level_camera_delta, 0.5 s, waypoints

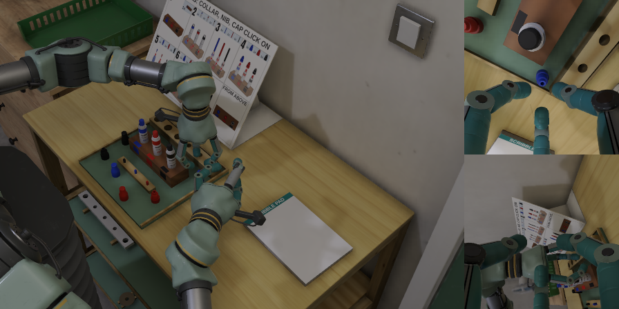R 1 860 774, 27 16 95, -52 85 1, 39, tips 0 -28 146, 24 14 147, -24 14 147. L -75 979 922, -1 100 0, -20 0 98, 28, tips 0 22 146, 19 -11 147, -19 -11 146. Base. Camera 1065, 0 72 69, 100 -1 0

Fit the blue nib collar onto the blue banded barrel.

R500500500500500500501t500500500i500500500m500500500 L501553500500500499500t500500500i500500500m500499500 B500500500
